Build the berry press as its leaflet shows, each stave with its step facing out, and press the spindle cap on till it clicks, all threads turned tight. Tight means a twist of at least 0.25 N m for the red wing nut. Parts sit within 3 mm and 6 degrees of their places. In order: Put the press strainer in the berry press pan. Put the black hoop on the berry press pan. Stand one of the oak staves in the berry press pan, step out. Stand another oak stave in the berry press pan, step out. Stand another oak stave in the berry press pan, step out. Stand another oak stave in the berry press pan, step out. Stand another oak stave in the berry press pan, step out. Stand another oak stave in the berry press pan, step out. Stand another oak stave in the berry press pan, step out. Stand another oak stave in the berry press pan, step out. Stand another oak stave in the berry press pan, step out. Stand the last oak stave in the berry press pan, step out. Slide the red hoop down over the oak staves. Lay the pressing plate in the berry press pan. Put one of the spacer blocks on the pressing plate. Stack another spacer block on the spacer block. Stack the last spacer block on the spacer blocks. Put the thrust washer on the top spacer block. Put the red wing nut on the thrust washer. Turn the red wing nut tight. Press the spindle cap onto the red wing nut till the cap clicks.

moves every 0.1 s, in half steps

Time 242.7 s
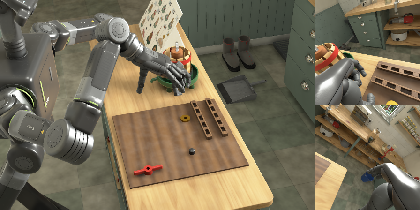C538 R493717538507600494600493505096t515488623i521606624m504606625r487607622l472604602e435715481 L515821666527595485450500413025t515481609i516424612m507457572r490460564l479461558e434764710

L499580418498458497500m500500497r500500497l501499497e557566413
L499576426498464497500t500506499i500495497m500500503r500500503l500500503e547560415
L498564450499474498500t500505500i499494500r500500503l500500503
L498550473499486498500t501503498i500497496r500500502l500500502
L496530490t500503500i500498499r500500501l500500501
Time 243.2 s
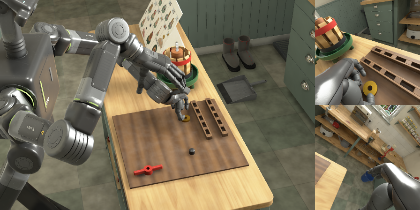C538 R493717537507600494600493505096t515488623i521606624m504606625r487607622l472604602e435715481 L516837653532594490472500404028t516483607i516423609m506457574r490460566l479461559e443777693

Li500498499
hold
hold
hold
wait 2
L499498503
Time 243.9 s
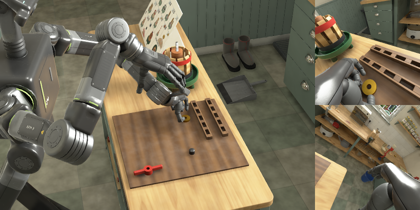C538 R493717537507600494600493505096t515488623i521606624m504606625r487607622l472604602e435715481 L516838653532594490472500404032t516485608i516421609m506457574r490460566l479461560e443778692

hold
L499498503
hold
hold
L498512501t501495498i501504498
L500526500502498499500
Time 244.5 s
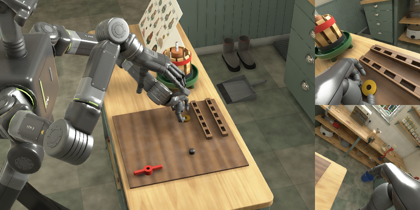C538 R493717537507600494600493505096t515488623i521606624m504606625r487607622l472604602e435715481 L516840653532594490472500404028t516483607i516423608m506457574r490460566l479461560e443778692

L499532498i500504499
L499526498t500496499i500505500
L498516501t500496500
Li500505500
Lt500501501i500501500
